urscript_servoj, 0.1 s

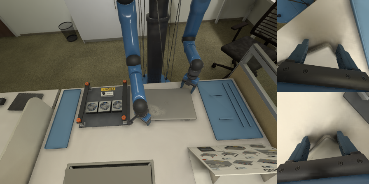R joints -4 26 69 4 -99 -132, 573 -169 767, -8 6 -99, -69 -72 1, 71. L joints -8 -15 119 2 -98 -35, 356 170 768, 9 -5 -100, 68 73 2, 71. Torso joints 647. Base. Camera 918 -175 1598, -56 -2 -83, 6 100 -6
servoj([-0.0660, 0.4533, 1.1964, 0.0661, -1.7271, -2.3046]) # right
rq_move(63) # right
servoj([-0.1330, -0.2641, 2.0719, 0.0383, -1.7156, -0.6098]) # left
rq_move(61) # left
set_torso([0.647])
set_base([0.000, 0.000, 0.0000])

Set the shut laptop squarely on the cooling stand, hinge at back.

servoj([-0.0679, 0.4476, 1.2087, 0.0904, -1.7363, -2.2797]) # right
rq_move(66) # right
servoj([-0.1337, -0.2643, 2.0714, 0.0659, -1.7115, -0.6327]) # left
rq_move(65) # left
set_base([-0.003, 0.000, -0.0016])
